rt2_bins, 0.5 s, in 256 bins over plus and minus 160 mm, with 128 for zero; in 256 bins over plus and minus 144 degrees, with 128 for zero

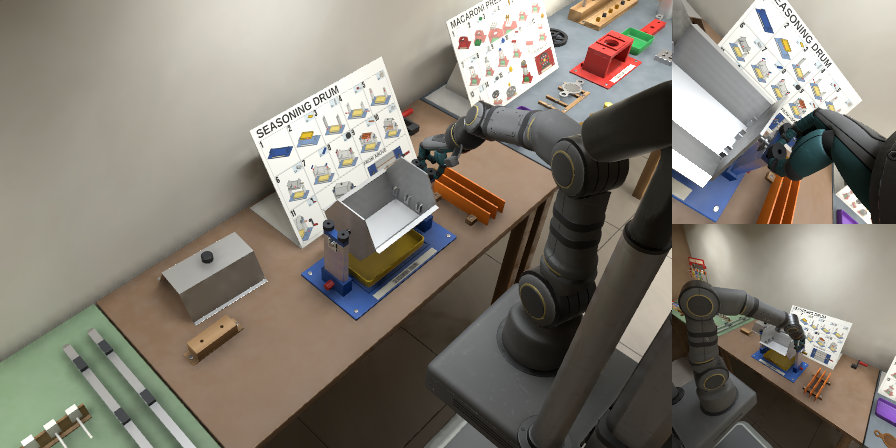R 448 -136 186, -1 0 -100, 100 -5 -1, 8, tips 11 25 104, 15 53 105, 6 36 60. Base. Camera -169 741 1116, 50 -48 -72, -70 -72 -1

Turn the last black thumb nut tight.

0 128 129 128 128 128 102 255 130 131 126 129 125 125 128 128 125 128 128 128
